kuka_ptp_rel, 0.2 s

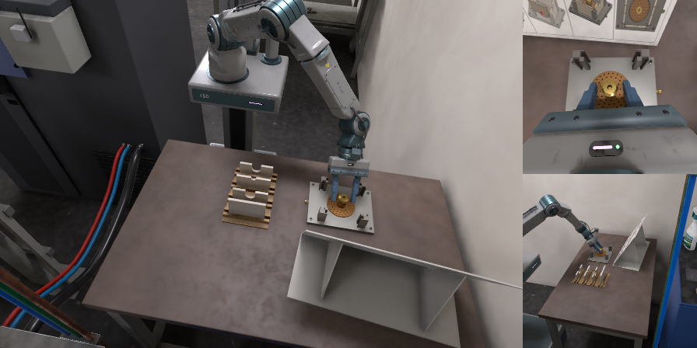R joints -37 56 26 91 -92 45 -63, 525 470 873, 62 5 -78, 9 -100 1, 47. Torso joints 562. Base. Camera 1125 284 1624, -65 -7 -76, -17 98 5

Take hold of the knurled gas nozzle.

PTP_REL {A1 3.87, A2 1.22, A3 4.38, A4 -3.88, A5 10.94, A6 0.18, A7 -13.16}
